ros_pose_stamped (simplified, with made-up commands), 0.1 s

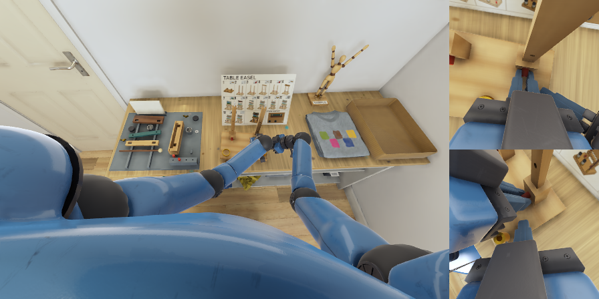R 602 -116 780, 18 61 -77, 97 -24 3, 0. L 617 -58 783, 54 9 -84, 17 -99 0, 12. Base. Camera 89 15 1593, 47 10 -87, 21 -98 0
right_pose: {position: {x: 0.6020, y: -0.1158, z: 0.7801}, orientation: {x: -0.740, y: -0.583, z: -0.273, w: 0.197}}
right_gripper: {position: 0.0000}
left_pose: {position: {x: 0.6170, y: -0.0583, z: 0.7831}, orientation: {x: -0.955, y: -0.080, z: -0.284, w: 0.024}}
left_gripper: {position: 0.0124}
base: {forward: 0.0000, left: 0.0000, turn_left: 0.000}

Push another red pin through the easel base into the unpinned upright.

right_pose: {position: {x: 0.5962, y: -0.1164, z: 0.7649}, orientation: {x: -0.744, y: -0.583, z: -0.257, w: 0.201}}
right_gripper: {position: 0.0003}
left_pose: {position: {x: 0.6280, y: -0.0568, z: 0.7831}, orientation: {x: -0.953, y: -0.080, z: -0.291, w: 0.023}}
left_gripper: {position: 0.0002}
base: {forward: -0.0001, left: 0.0000, turn_left: 0.000}
